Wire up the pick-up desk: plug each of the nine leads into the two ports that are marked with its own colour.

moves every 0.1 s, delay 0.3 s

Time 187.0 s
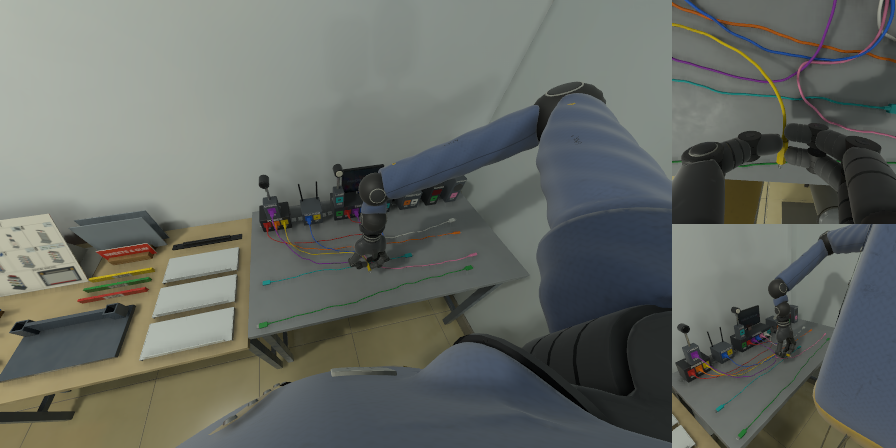C550 R528693355504600497598497518001t500487658i515509660m485512660e619556367 E488550

R480498517500535498500
R479499517500536498500
R480498517500535498500
R480499516499535498500
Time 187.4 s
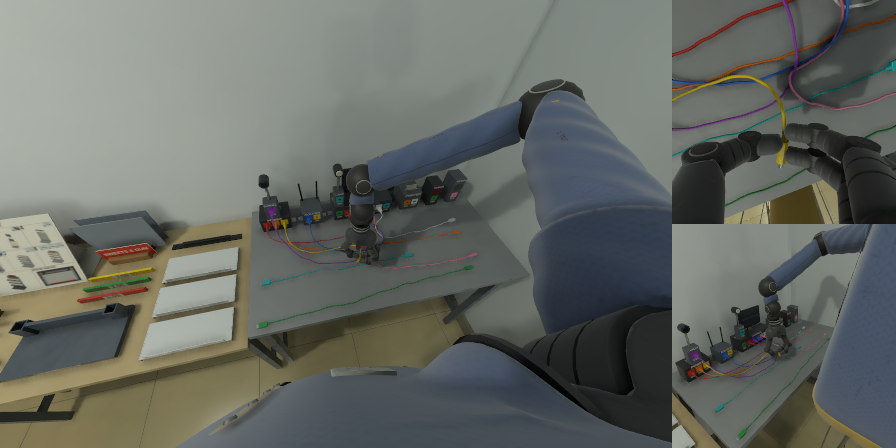C550 R521691362505600494595494468001t500487658i515509660m485512660e612556370 E488550

R480499516499535499500
R480498517499536499500e493509502
R481498517499536499500e493508502
R480498517499536500500e495509501
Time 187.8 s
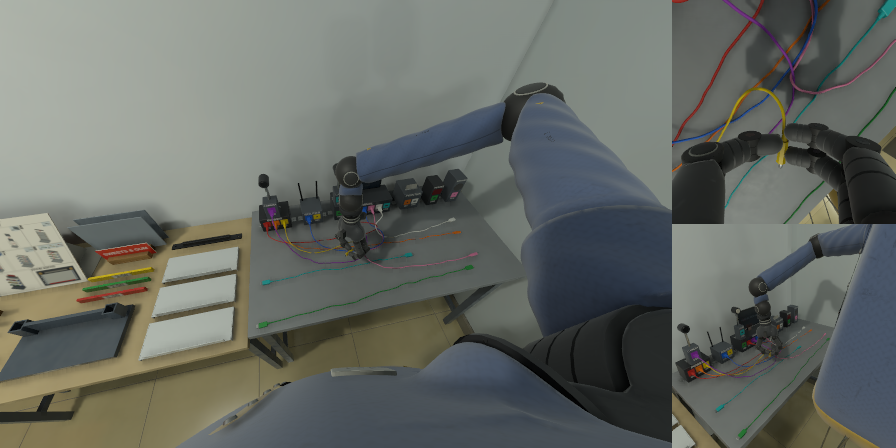C550 R513691369504599491567490426001t500487658i515509660m485512660e606559373 E488550

R481499515499535500500e497513500
R482498515499535500500e500511499
R483499514499535501500e500511499
R482498516499536501500e502512498
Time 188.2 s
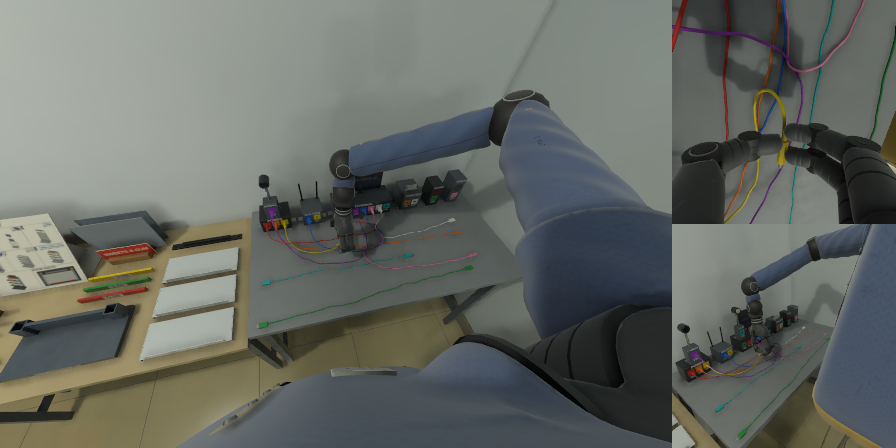C550 R505691377500599487521488403001t500487658i515509660m485512660e603563374 E488550

R481499516498535501500
R479499517499535501500
R478499518499536501500
R480499516499535502500
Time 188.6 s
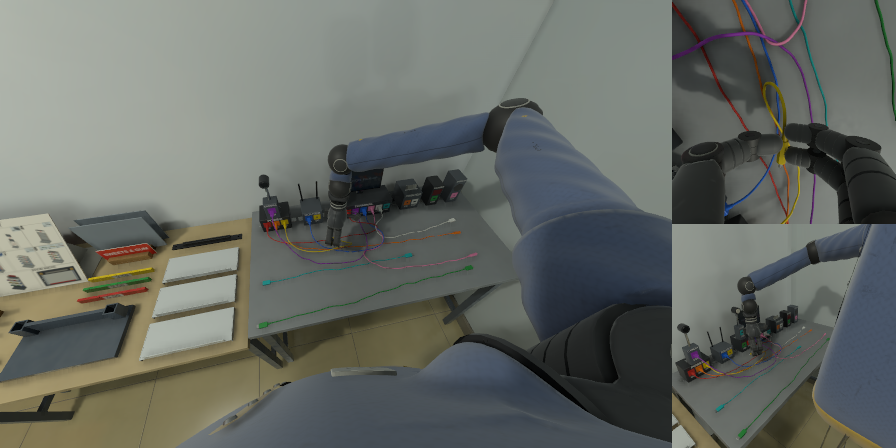C550 R497691383492599487470485406001t500487658i515509660m485512660e602568373 E488550

R481500517500535502500e500513498
R483501517500535502500e499514498
R484503518500532502500e496514499
R486506520500523502500e493512500
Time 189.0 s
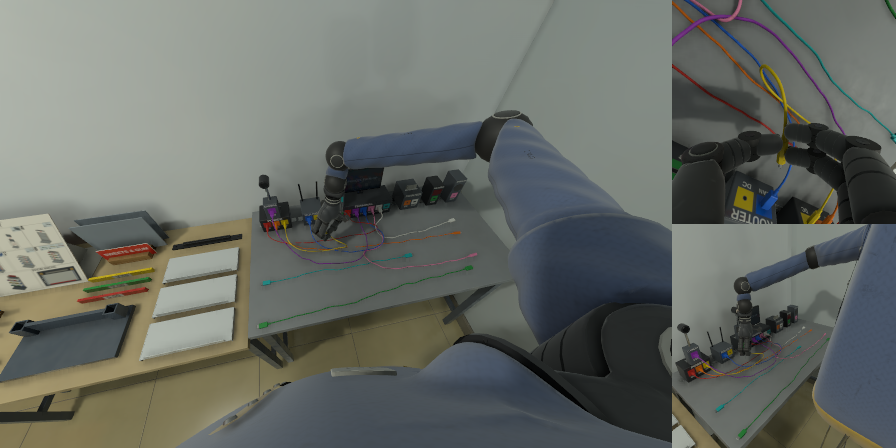C550 R489691391485598490428482433001t500487658i515509660m485512660e601574373 E488550

R487509521500513501500
R489510523501505500500
R492510520501502500500
R495508514
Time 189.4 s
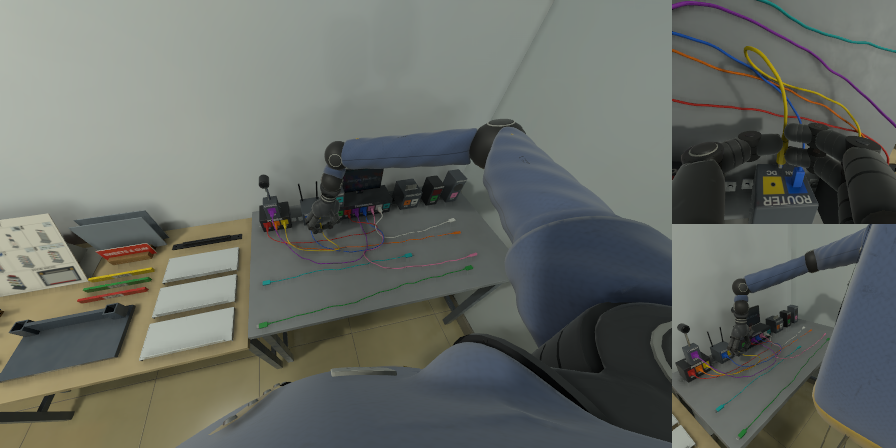C550 R482693400480598497407480470001t500487658i515509660m485512660e599579373 E488550

R498504508
hold
hold
hold
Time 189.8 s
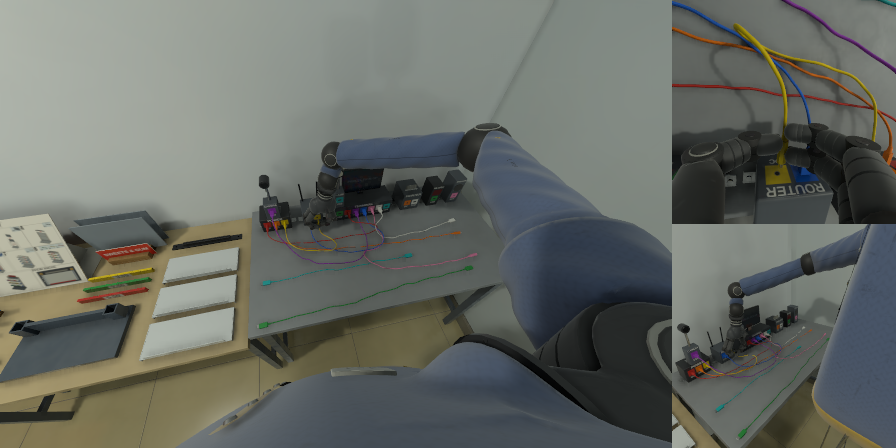C550 R479698408479598498406479475001t500487658i515509660m485512660e594581374 E488550

R499499499
hold
hold
R499499499
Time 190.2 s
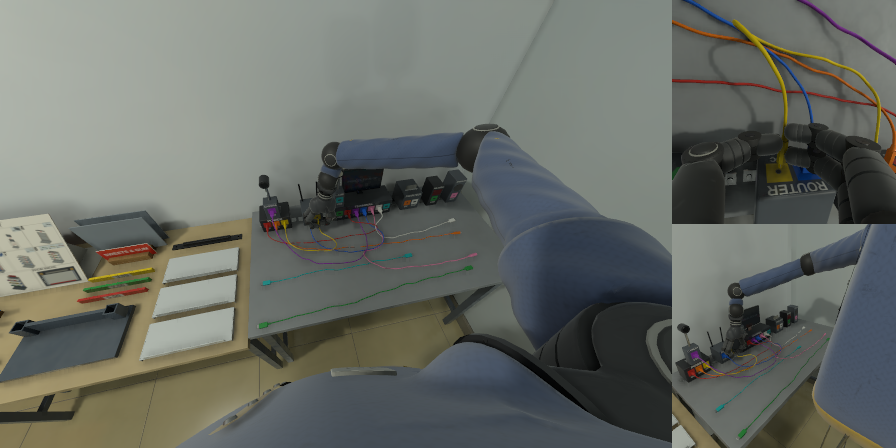C550 R479698409479598498406479474001t500487658i515509660m485512660e593582374 E488550

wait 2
R499500502498500500500
R499500505497500499500
R498500506
R497500506
R498500505
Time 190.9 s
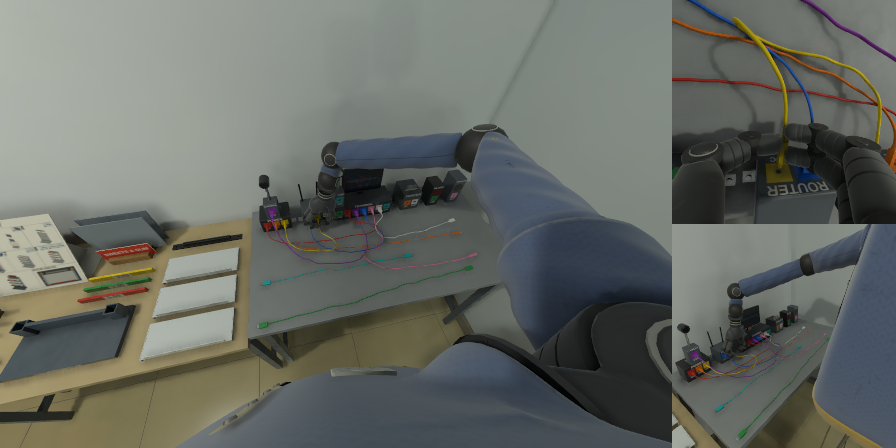C550 R479699410479598496406479475001t500487658i515509660m485512660e593582374 E488550

R498500506500500500500
R497500508
R497499509
R497499510
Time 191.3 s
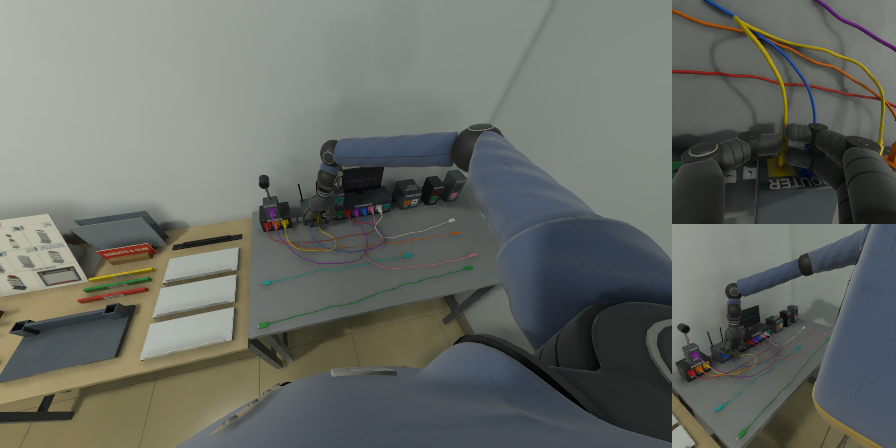C550 R478699412480598495406479475001t500487658i515509660m485512660e590582375 E488550

R497499511
R497499508
R497499508
hold
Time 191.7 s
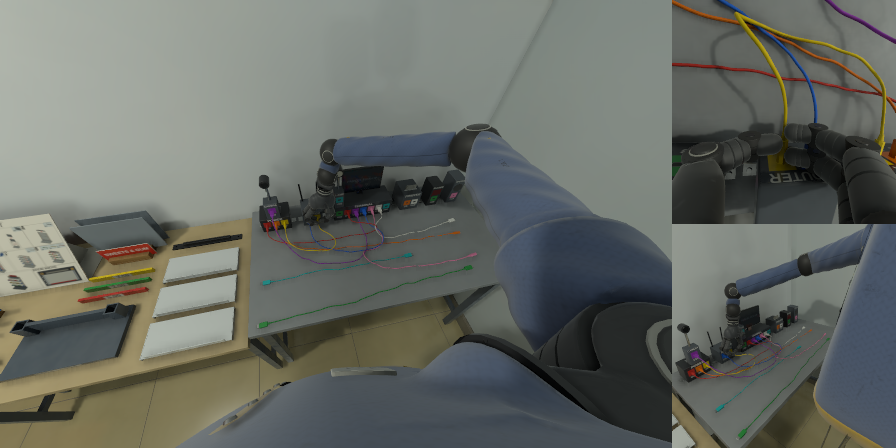C550 R478699415480598495406479475001t500487658i515509660m485511660e589582376 E488550

hold
R498499504t500517488i500486491m500485491
R499499500t500507494i500496496m500495496
Rt500495499i500508500m500506500
R499499500t500491501i500512501m500510501
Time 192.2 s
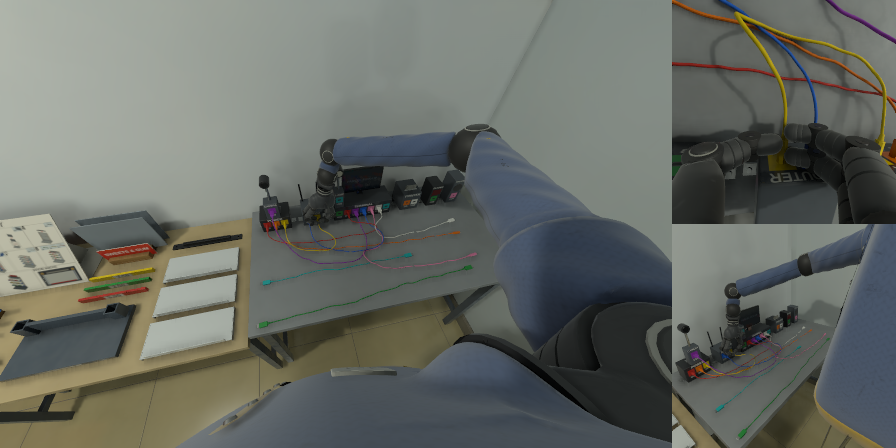C550 R478699415479598495406479474001t500487658i515509660m485511660e588582376 E488550

Rt500490501i500513501m500511501
Ri500508501m500510502
Rt500497500i500503500m500509502
Rt500500501m500507502
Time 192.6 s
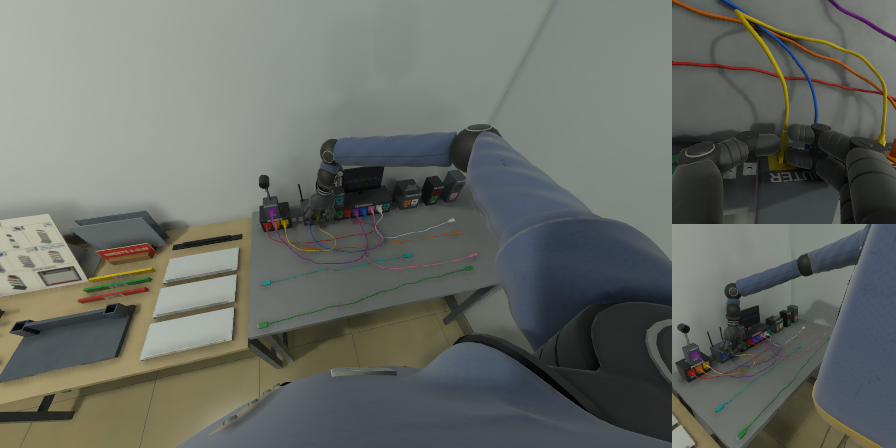C550 R478699415479598495406479475009t500483657i515514659m485515659e589582375 E488550

R499499498t500501500m500506502
R499496497t500501500m500505503
R499491494500500499500
R501483485500500497500e499488503
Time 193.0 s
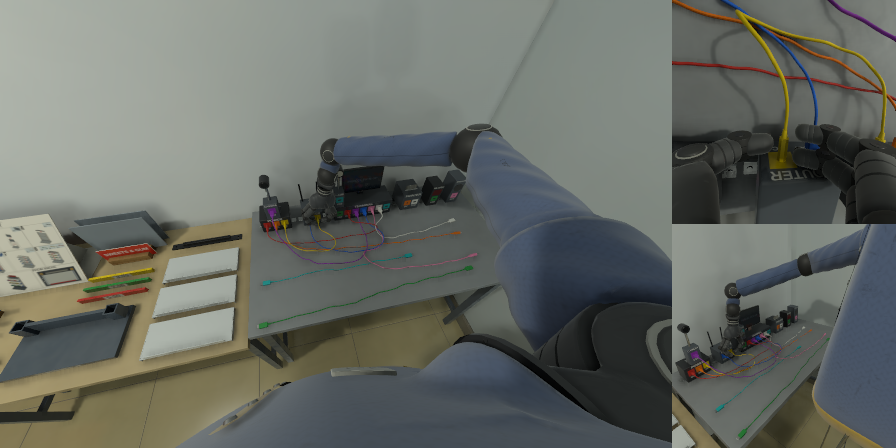C550 R478699414479598495406479475023t500476658i515522660m485521659e589582375 E488550

R506478475501501494500m500498500
R516478466502505492500m500496499
R528483461502510492500
R544490467501518494500m500497499
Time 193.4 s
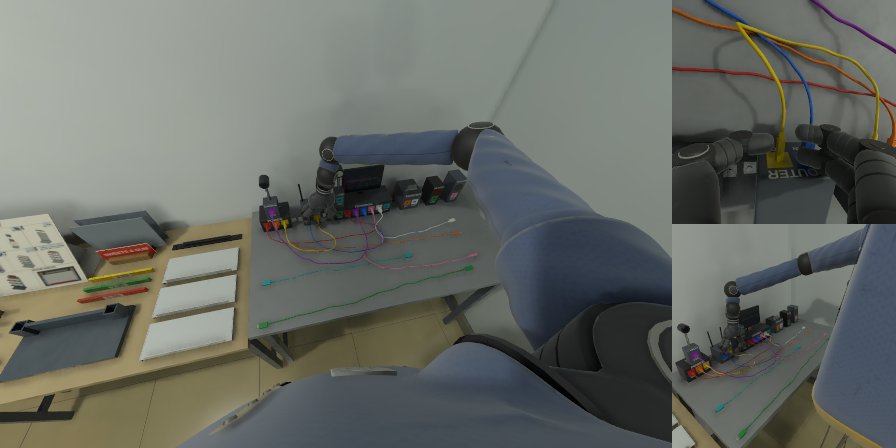C550 R478696412481598495405480475024t500477658i515522660m485526661e590580375 E488550

R557496475500526496500e549499483
R564499479500531497500e553488481
R563499480500531498500e550483480
R563499481500532498500e551489476
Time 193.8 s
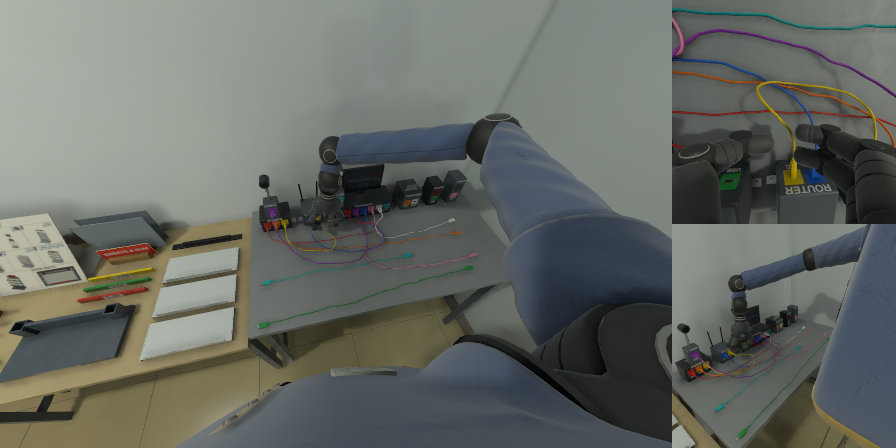C550 R490689398490600500401490489023t500477658i515522660m485522661e599576374 E488550

R563500480499531498500e550498472
R563499481499531497500e550498470
R563499481499531497500
R563500481499530498500
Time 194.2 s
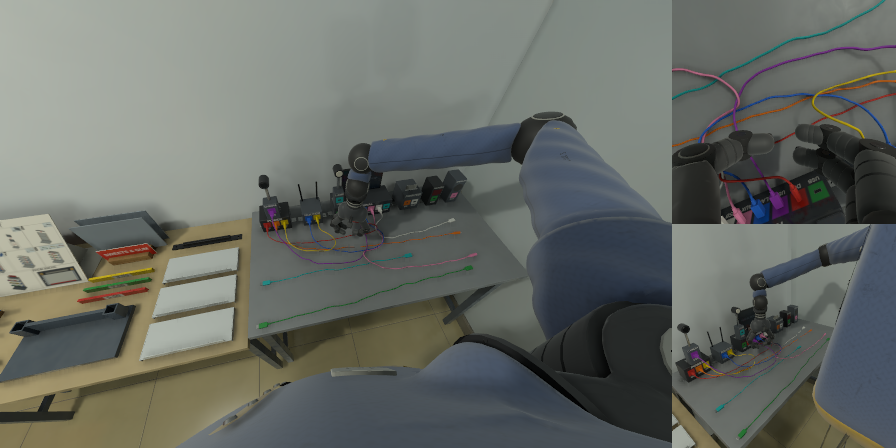C550 R516689390494600504406493533022t500477658i515522660m485522660e621571364 E488550

R562500482498530498500
R560505482498531498500e542498463
R555511484498530497500e535500467
R547517486499526498500e527503471
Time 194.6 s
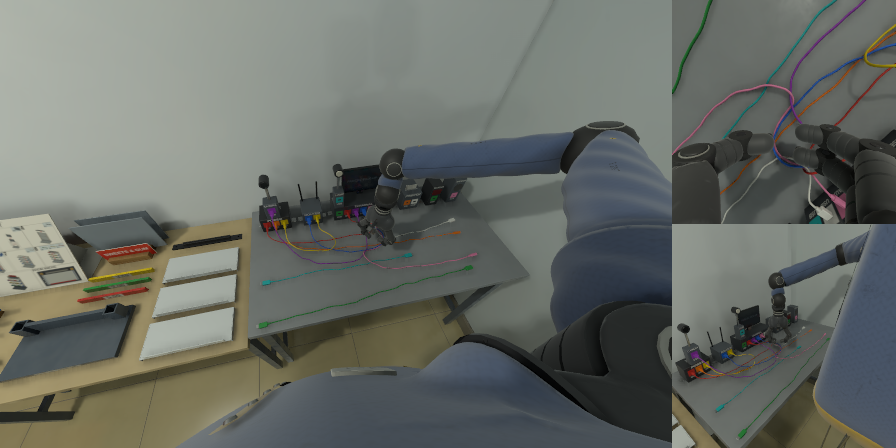C550 R542689383498600505429495571022t500477658i515522660m485522660e642570351 E488550

R537519489499521498500
R524516492499515499500
R513510495499509499500
R506504497500504499500
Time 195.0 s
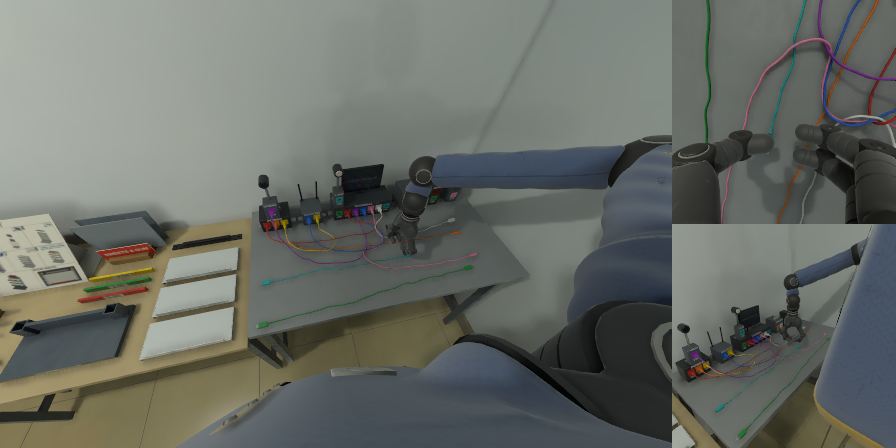C550 R565694377502600502464499593022t500477658i515522660m485522660e656570337 E488550

R501500499
hold
R499499499500500500500
R499500499
